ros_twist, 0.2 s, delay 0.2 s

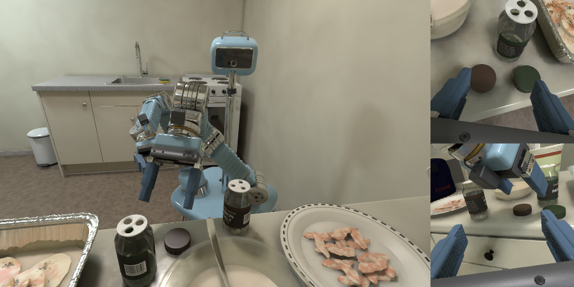R 510 137 974, 42 91 0, 91 -42 0, 94. L 612 248 987, 66 28 -69, 39 -92 0, 76. Camera 834 505 1251, -75 -51 -41, -57 82 3

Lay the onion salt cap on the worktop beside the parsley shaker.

right_twist: {linear: {x: 0.000, y: 0.000, z: 0.000}, angular: {x: 0.00, y: 0.00, z: 0.00}}
right_gripper: {position: 0.094}
left_twist: {linear: {x: -0.009, y: -0.046, z: 0.019}, angular: {x: 0.00, y: 0.00, z: 0.00}}
left_gripper: {position: 0.094}
